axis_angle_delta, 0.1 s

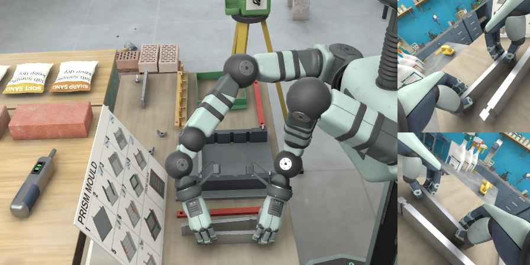R 516 66 35, -28 2 -96, 6 100 1, 4, tips 13 29 104, 16 47 105, 3 45 105, -10 43 103. L 404 92 28, 28 -10 -96, -37 -93 -1, 4, tips 13 -29 104, 20 -46 106, 3 -45 104, -11 -42 103. Base. Camera 690 915 1065, -14 -77 -63, -97 22 -5

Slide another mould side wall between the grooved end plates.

right position: 0.0 0.0 0.8; rotation: -0.28 -0.15 -0.95 0.1; gripper: 0.0; thumb: 0.3 2.5 -1.2; index: 0.0 -1.4 -0.6; middle: 0.1 -0.7 -0.3; ring: 0.1 -0.6 -0.3
left position: 0.0 0.0 0.7; rotation: -0.85 -0.24 0.47 0.1; gripper: 0.0; thumb: 0.2 -2.6 -1.2; index: -0.3 1.5 -0.7; middle: 0.1 0.5 -0.3; ring: 0.1 0.6 -0.3
